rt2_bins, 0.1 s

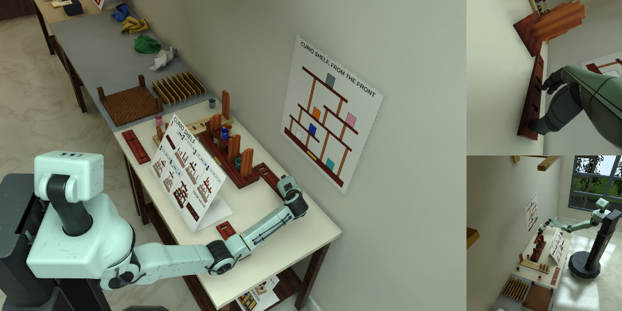R 669 514 814, 41 37 -84, -39 90 20, 81, tips 19 6 148, 31 106 150, 8 106 150, -13 48 80. Base. Camera 363 -513 2111, 3 70 -72, 100 -1 4

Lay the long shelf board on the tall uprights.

0 131 121 128 128 128 128 61 128 128 128 128 128 128 128 128 128 128 128 128 128 128 128
